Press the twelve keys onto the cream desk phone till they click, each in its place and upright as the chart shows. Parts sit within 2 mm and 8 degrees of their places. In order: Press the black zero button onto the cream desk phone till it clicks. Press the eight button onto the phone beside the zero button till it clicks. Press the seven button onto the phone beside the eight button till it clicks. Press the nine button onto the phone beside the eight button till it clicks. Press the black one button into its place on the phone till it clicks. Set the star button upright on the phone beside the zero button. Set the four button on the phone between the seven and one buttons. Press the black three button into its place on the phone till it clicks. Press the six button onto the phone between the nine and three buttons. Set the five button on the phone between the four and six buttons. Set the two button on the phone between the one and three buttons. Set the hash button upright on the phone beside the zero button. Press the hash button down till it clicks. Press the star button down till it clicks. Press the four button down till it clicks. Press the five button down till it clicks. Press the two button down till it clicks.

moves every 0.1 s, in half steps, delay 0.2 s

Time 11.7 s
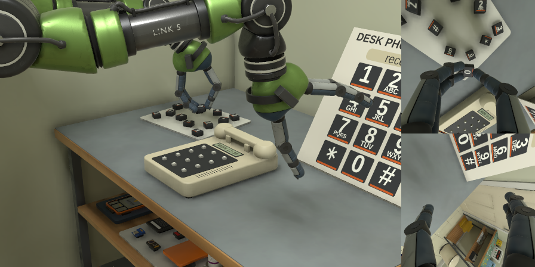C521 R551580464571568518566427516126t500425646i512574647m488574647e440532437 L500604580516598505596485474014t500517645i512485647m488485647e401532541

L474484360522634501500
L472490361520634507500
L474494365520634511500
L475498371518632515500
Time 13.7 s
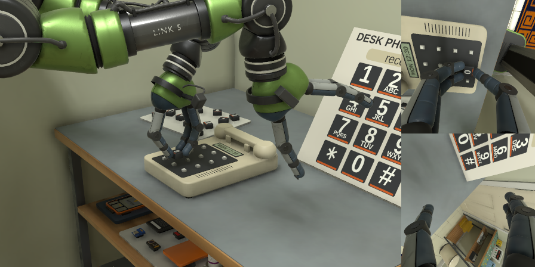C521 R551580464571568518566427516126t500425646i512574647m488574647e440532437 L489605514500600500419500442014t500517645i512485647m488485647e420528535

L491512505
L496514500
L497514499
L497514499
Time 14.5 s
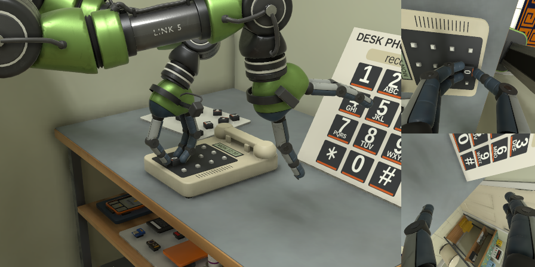C521 R552580464571568518566427516126t500425646i512574647m488574647e440532437 L488609515499600501418500443014t500517645i512485646m488485646e421528535

hold
hold
L498504501t500494499i500505499m500505499
L497498502t500498500i500502500m500502500
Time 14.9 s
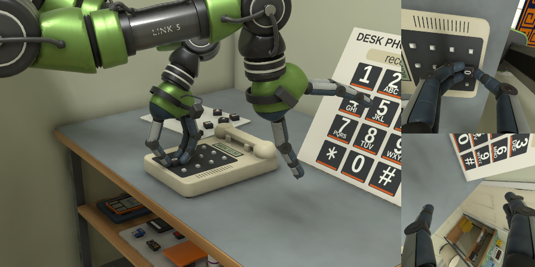C521 R551580464571568518566427516126t500425646i512574647m488574647e440532437 L488610515499600501418500443014t500517645i512486646m488486646e421528535

L496494500t500501500i500499500m500499500
L496490500t500502500i500498500m500498500
L497484499t500503500i500496500m500497500
L497476502501502497500t500499500i500501500m500501500
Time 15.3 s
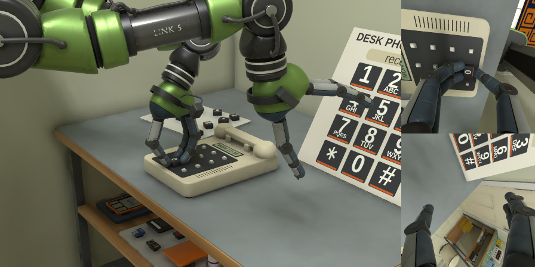C521 R552580464571568518566427516126t500425646i512574647m488574647e440532437 L488609515499600501418500443017t500518646i512484647m488485647e420528535

L499470510498504489500t500504500i500495500m500495500
L497466523496510477500t500503500m500495500
L498468540496520461500i500495500
L498472559498530450500t500502500i500497500m500497500
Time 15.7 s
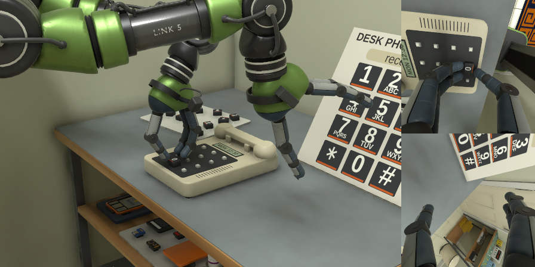C521 R552580464571568518566427516126t500425646i512574647m488574647e440532437 L488605516503600500417502444021t500521645i512482647m488482647e416530536

L501478581510542441500
L504482597521552437500m500499500
L506488613539560440500
L507492623555562444500
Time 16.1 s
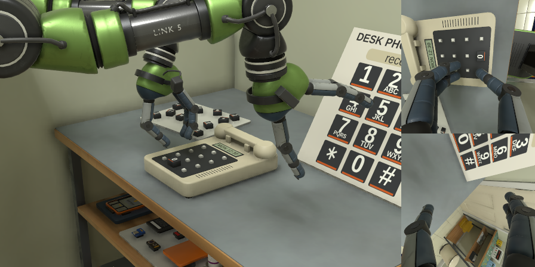C521 R551580464571568518566427516126t500425646i512574647m488574647e440532437 L489601525529596497413525458028t500523646i512478647m488478647e402532538

L511494633571562459500
L514498638579560472500
L517502643583556491500
L519506647581554508500
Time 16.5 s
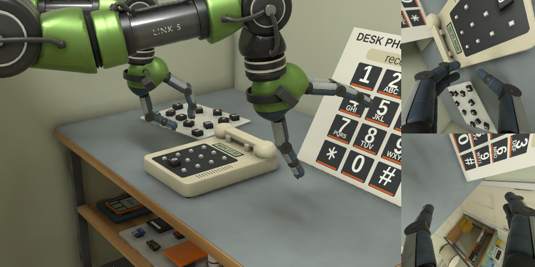C521 R551580464571568518566427516126t500425646i512574647m488574647e440532437 L491599550561579508421560511029t500524646i512478647m488478647e385531537

L520508648576554527500
L522508647567556544500
L521512643553558559500
L520514637539562567500
